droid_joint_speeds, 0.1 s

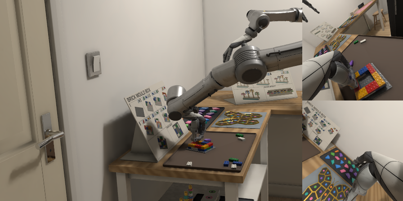R joints 35 102 -28 112 -93 59 -149, 526 -422 296, 0 0 -100, 100 0 0, 104, tips 9 -10 133, 25 112 135, 7 113 135, -11 113 131. L joints 82 23 -121 39 -10 67 64, 685 39 28, 0 0 -100, 46 89 0, 0, tips 19 -45 119, 20 -55 120, 7 -47 70, -11 -45 62. Torso joints 722. Camera 469 1637 528, 24 -95 -19, -97 -23 -6

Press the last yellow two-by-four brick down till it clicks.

[-0.04, 0.07, 0.00, 0.03, 0.03, -0.06, 0.01, 0.00, 0.000, 0.000, 0.000, 0.000, 0.000, 0.000, 0.000, 0.000, 0.000, 0.000, 0.000, 0.000, 0.15, 0.20, 0.07, 0.38, -0.07, -0.18, 0.15, 0.93, -0.006, 0.062, 0.013, -0.008, -0.060, 0.015, -0.005, 0.000, 0.016, 0.000, 0.008, 0.015, 0.003]
